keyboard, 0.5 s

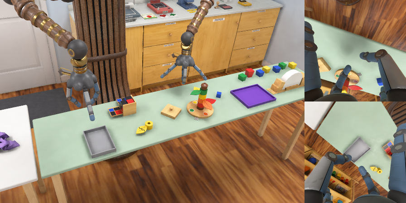R -290 814 1037, 0 100 0, 91 0 41, 38, tips 0 -29 178, 143 0 160, 0 29 179, -146 0 158. L 253 994 1547, 0 98 -20, 5 20 98, 45, tips 0 33 179, 146 0 158, 0 -32 179, -146 0 157. Base. Camera 1080, 3 61 79, 100 -4 0

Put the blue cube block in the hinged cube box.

R> d1 r1 w1 L> d135 f2 s32 i6 e8 l1
